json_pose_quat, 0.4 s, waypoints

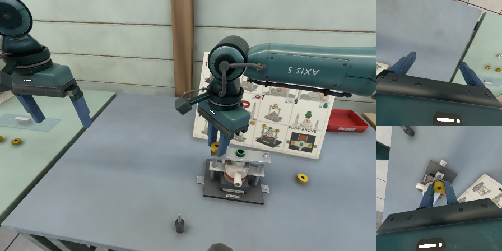R 433 -8 951, 0 0 -100, 76 65 0, 26. L 402 348 1014, 0 0 -100, 0 100 0, 110. Base. Head 9 39. Camera 114 13 1269, 77 12 -63, 15 -99 0
{"right": {"position": [0.433, -0.008, 0.951], "rotation": [0.002, -0.417, -0.909, 0.000], "gripper": 0.026}, "left": {"position": [0.402, 0.348, 1.014], "rotation": [0.000, 0.000, -1.000, 0.000], "gripper": 0.110}, "base": [0.000, 0.000, 0.000], "head": [0.151, 0.685]}

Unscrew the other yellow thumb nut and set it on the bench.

{"right": {"position": [0.433, -0.008, 0.949], "rotation": [0.003, 0.019, -1.000, -0.003], "gripper": 0.000}, "left": {"position": [0.401, 0.348, 1.014]}}
